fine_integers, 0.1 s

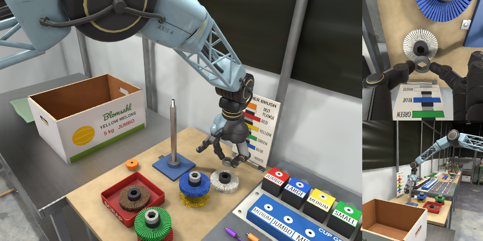R 924 100 108, 8 5 -100, -25 97 3, 27, tips 0 -27 175, 30 102 174, 0 23 178, -30 101 174. Camera 441 -408 664, 44 74 -51, 86 -51 0
92377,9968,10812,-3860,30296,653,2746,0,-2739,17537,3034,10177,17409,0,2337,17777,-3034,10084,17356

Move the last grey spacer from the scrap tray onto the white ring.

91605,9396,11203,-3473,30437,664,1286,0,-1623,17219,3034,10703,17041,0,527,17118,-3034,9578,17558
